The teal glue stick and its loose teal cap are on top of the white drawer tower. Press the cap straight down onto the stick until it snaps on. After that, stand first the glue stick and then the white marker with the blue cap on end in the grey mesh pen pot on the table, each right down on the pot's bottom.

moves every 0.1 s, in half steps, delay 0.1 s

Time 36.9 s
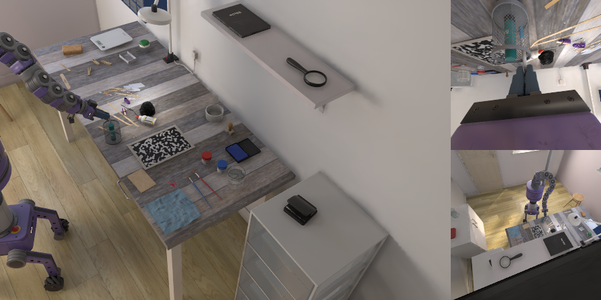C547 R383852626568566532451508587007e302765619

R498518497e550482501
R498512497e556474498
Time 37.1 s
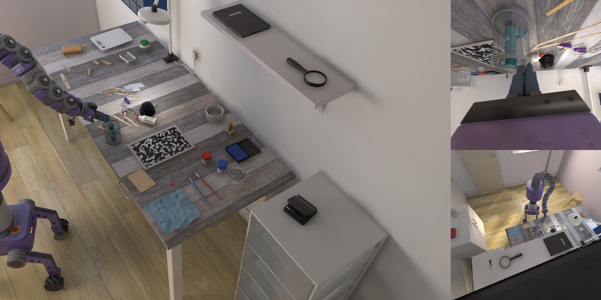C547 R383855626569566532451510586007e302768619

Re531490497
hold
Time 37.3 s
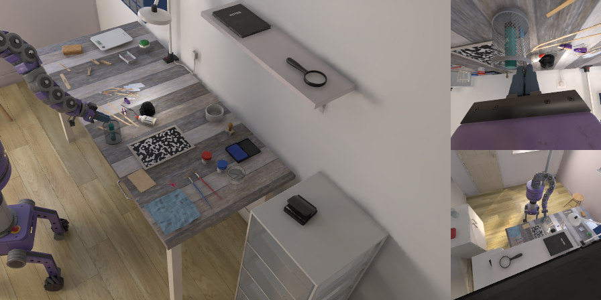C547 R383855626569565532451510587007e308765619

hold
hold
R498502497498500501523
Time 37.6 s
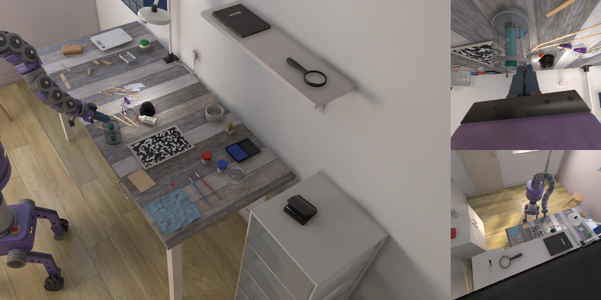C547 R383855626569565532451510587007e309765619

R498500497
R499498498
